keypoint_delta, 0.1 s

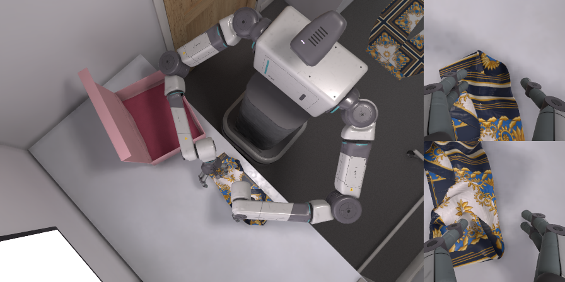R 30 1379 91, 17 88 -44, -88 -6 -47, 93, tips 0 -56 145, 12 55 147, -12 55 147. L 179 1377 -71, 24 89 -40, -91 5 -42, 93, tips 0 56 146, 12 -55 147, -12 -55 147. Camera 1434, 1 98 19, 100 -1 0

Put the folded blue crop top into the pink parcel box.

R507519512499499500499499500t500500500i500500500m500500500 L503519501495499498503499502t500500500i500500500m500500500
